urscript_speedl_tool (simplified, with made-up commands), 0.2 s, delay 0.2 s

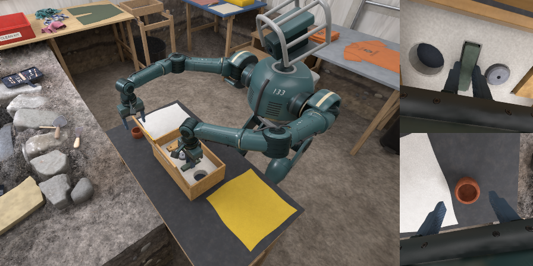R -317 749 815, 0 100 0, -80 0 -61, 78. L -42 779 594, -2 100 0, -60 -1 80, 21. Base. Camera 837, 0 71 71, 100 0 0

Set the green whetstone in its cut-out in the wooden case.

right: speedl(in_tool([0.000, 0.003, 0.079, -0.01, 0.02, 0.04]), a=5)
right: rq_move(90)
left: speedl(in_tool([0.000, 0.000, 0.000, 0.00, 0.00, 0.00]), a=5)
left: rq_move(181)
set_base([0.000, 0.000, 0.00])
